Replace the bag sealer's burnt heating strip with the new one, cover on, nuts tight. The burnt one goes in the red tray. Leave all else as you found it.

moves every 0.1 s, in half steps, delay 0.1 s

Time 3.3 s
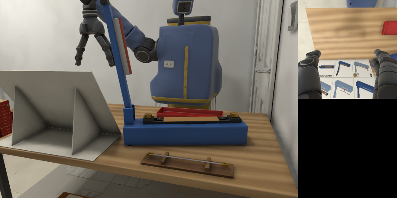C515 R442525500500600500592500462152t500408677i515590678m485590678e402423603

R504498501
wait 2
R501498501
Re493498496
hold
Re492494494
Re492496494
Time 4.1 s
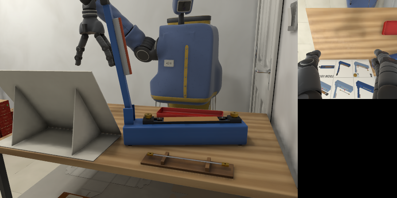C515 R441525500500600501592500462152t500408677i515590678m485590678e402422603

Re489492494
Re489494494
Re490492493
Re489492491
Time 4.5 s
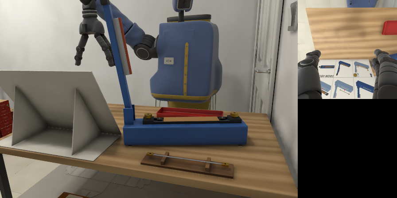C515 R441525500500600500592500462152t500408677i515590678m485590678e400420602

Re487488490
Re487488490
Re486488491
Re486486491
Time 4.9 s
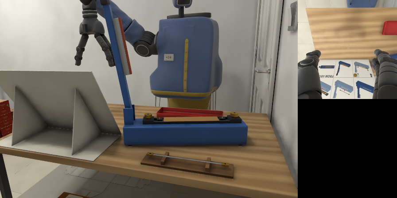C515 R441525500500600501592500462152t500408677i515590678m485590678e399416600

Re486484489
R504500501e486484489
Re486484489
Re485484487
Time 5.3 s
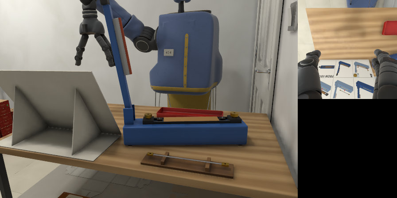C515 R442525500500600501592500462152t500408677i515590678m485590678e397412598

Re485482487
Re485482487
Re486482486
Re486482486
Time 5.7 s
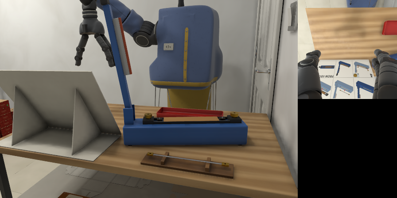C515 R441525500500600501592500462152t500408677i515590678m485590678e394407595

Re486482486
Re486482486
Re487482484
Re487482484
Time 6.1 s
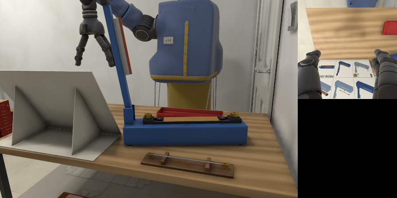C515 R442525500500600501592500462152t500408677i515590678m485590678e392402592

Re487484484
Re487484484
Re487484484
Re487484484
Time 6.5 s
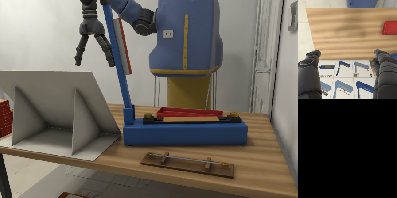C515 R442525500500600501592500462152t500408677i515590678m485590678e390398588

Re490484484
Re490484484
Re490484484
Re490484484
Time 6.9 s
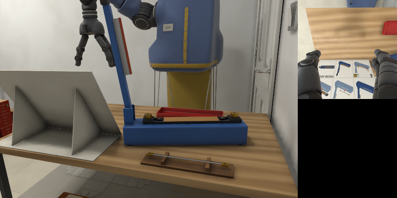C515 R441525500500600501592500462152t500408677i515590678m485590678e389393585

Re490486484
Re490486484
R501498501e490486484
Re492486483
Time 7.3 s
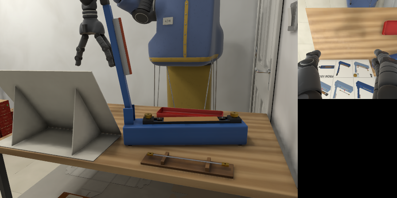C515 R442525500500600501592500462152t500408677i515590678m485590678e388388581

Re492486483
Re492486483
Re493486484
Re493488484
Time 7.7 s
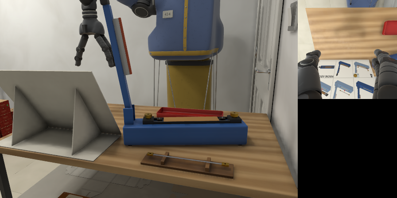C515 R441525500500600501592500462152t500408677i515590678m485590678e387384577

Re492488486
Re493488484
R503496503e493488484
Re493486484
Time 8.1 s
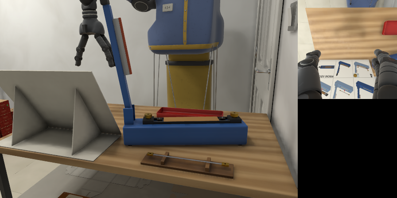C515 R442525500500600501592500462152t500408677i515590678m485590678e386380573

Re494488483
Re494490486
Re494494489
Re494496491
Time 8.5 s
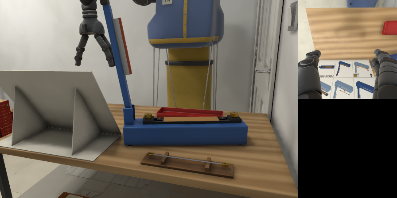C515 R442525500500600501592500462152t500408677i515590678m485590678e385377569

Re496496493
Re496496493
Re496496493
hold
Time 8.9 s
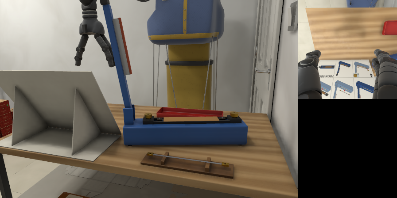C515 R441525500501600501592500462152t500408677i515590678m485590678e385375567

Re497498494
hold
Re497498497
R503498503
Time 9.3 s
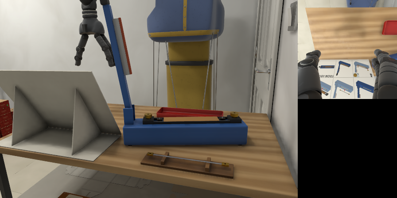C515 R441525500501600500592500462152t500408677i515590678m485590678e385373566

hold
Re496504499
hold
hold
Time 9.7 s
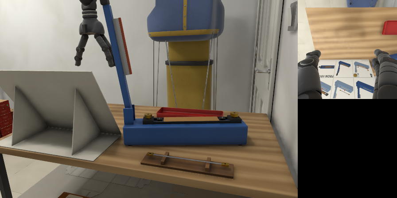C515 R441525500501600500592500462152t500408677i515590678m485590678e385373566

hold
hold
hold
R517496494500504500500t500506500i500494500m500494500e494524494
R535498485500508500500t500512500i500488500m500488500e490548484
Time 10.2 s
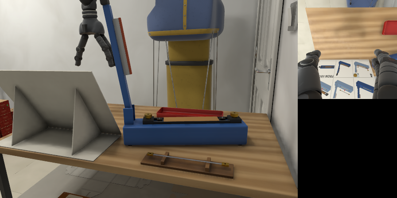C515 R441525500501600500592500462152t500408677i515590678m485590678e385373565

R558500471499514501500t500511500i500489500m500489500e497564466
R579502458499518501500t500510499i500490499m500490499e519556442
R601502448500522500500t500507499i500490499m500490499e550530420
R615502443500526500500t500506500i500489500m500489500e566520410
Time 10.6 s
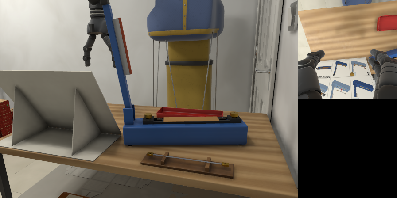C515 R450525496500600500589500454136t500420677i515578679m485578679e386383557

R619502441499528501500t500506500i500488500m500488500e574520410
R616502441497528500500t500507500i500488500m500488500e577520416
R616502441499528499500t500508500i500488500m500488500e578524420
R615502443499528499500t500508500i500488500m500488500e580528424
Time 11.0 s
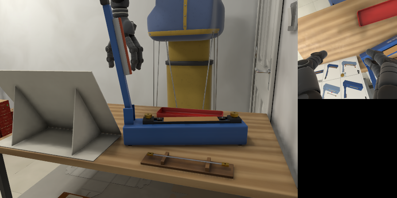C515 R477527481499600500576501436111t500429677i515563678m485563678e403386537

R615506443499526499500t500508500i500488500m500488500e585530427
R616504441497526500500t500509500i500488500m500488500e590528431
R616504441497528500500t500509500i500488500m500488500e591532436
R618504440497528500500t500510500i500488500m500488500e595532440
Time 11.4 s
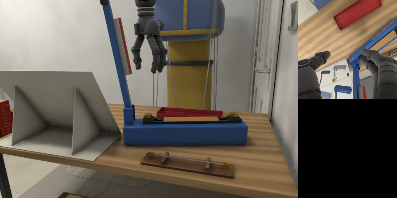C515 R502528468500600501561501421087t500439677i515549678m485549678e423391521

R616508441499526499500t500509500i500488500m500488500e599534444
R615508443499526499500t500511500i500488500m500488500e599534450
R614508441497528500500t500512500i500488500m500488500e605538453
R614510441497528500500t500512500i500489500m500489500e609542457
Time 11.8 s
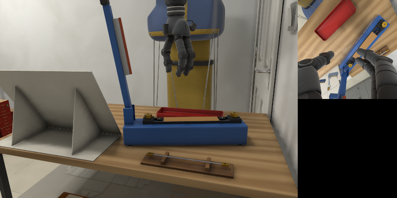C515 R527530455500600501543501410062t500451677i515535678m485535678e445397508

R615514443497528500500t500512500i500495500m500495500e612544463
R612518443497526500500t500512500i500496500m500496500e615544468
R601522448497522500500t500512500e608546475
R585528458497520500500t500503499i500496499m500496499e595546482
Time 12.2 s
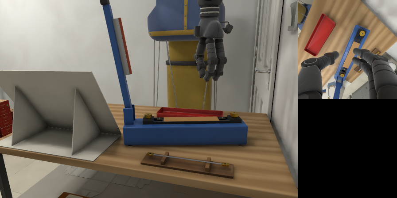C515 R551534442500600501523501403038t500465677i515526678m485526678e470406500

R555530474497514500500t500512496i500488497m500488497
R527526487497506500500t500502500i500499500m500499500
R507514496t500511497i500494498m500494498
Rt500499502i500506502m500506502
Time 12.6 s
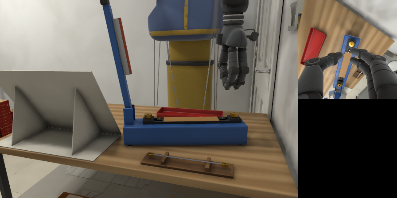C515 R565540435499600501513501401019t500476675i515518677m485518677e485414497

Ri500504501
hold
Rm500502500
hold
